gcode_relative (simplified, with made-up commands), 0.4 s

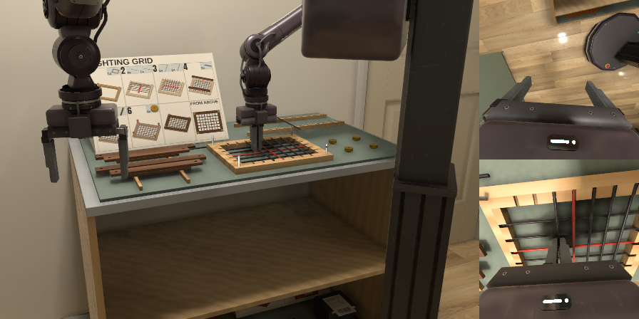R 352 -308 35, -1 1 -100, -73 -68 0, 4. L 450 329 162, 0 0 -100, -88 -47 0, 110. Base. Camera -87 990 463, 34 -88 -32, -94 -35 0

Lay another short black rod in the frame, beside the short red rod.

T1 G91 G1 X0.3 Y0.4 Z-2.0 A-0.6 B-0.5 C0.0 S18.8
